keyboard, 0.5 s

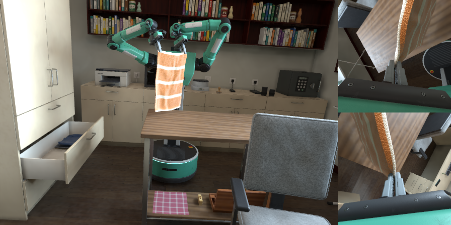R -68 -9 1616, 35 86 -36, 60 -50 -62, 5. L 119 -9 1797, 34 87 -36, -60 50 62, 4. Base. Camera 909, 2 26 97, 100 -6 0

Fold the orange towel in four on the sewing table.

L> x1
